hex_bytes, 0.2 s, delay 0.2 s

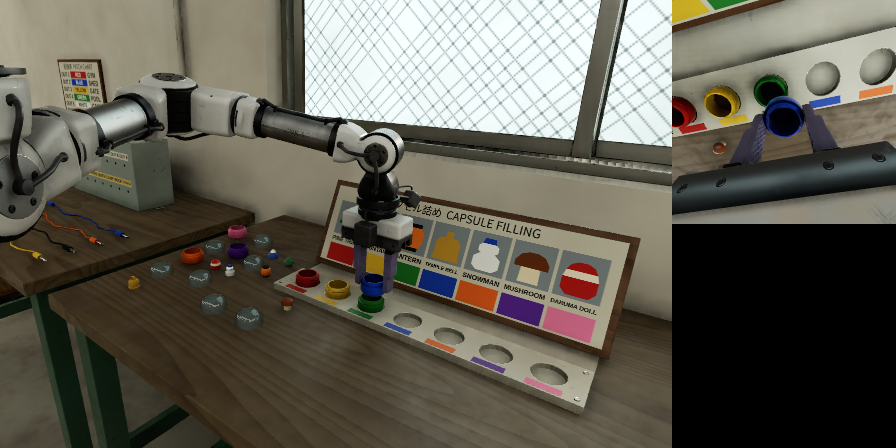R 72 339 682, 0 100 0, 80 0 -60, 45. Base. Camera 416, 1 33 94, 100 -2 0

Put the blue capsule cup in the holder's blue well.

83F8CC8738008008009EE800800800
